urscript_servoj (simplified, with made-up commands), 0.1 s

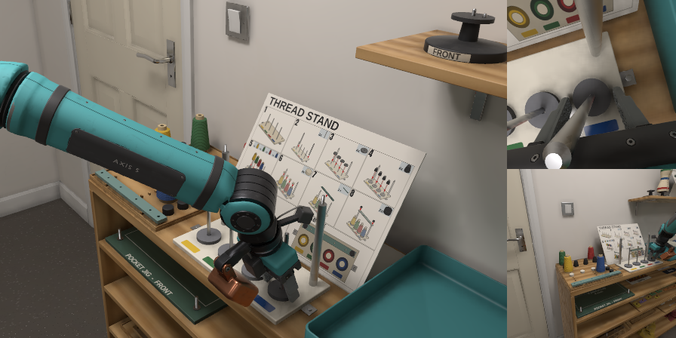R joints 58 2 113 17 49 132, 448 -525 32, 34 -13 -93, -34 -94 1, 60. Camera -221 -841 648, 77 44 -46, 52 -86 4
servoj([1.0117, 0.0346, 1.9718, 0.3032, 0.8499, 2.3067])
rq_move(116)

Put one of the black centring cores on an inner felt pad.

servoj([1.0209, -0.0058, 1.9578, 0.2928, 0.9037, 2.3170])
